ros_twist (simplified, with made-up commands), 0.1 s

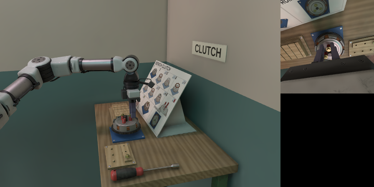R 795 46 92, 0 0 -100, -36 -93 0, 21. Base. Camera 345 -682 464, 53 79 -31, 82 -57 -2

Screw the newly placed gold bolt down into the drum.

twist: {linear: {x: -0.089, y: 0.020, z: 0.000}, angular: {x: 0.00, y: 0.00, z: 0.00}}
gripper: {position: 0.021}
cmd_vel: {linear: {x: 0.000, y: 0.000}, angular: {z: 0.00}}
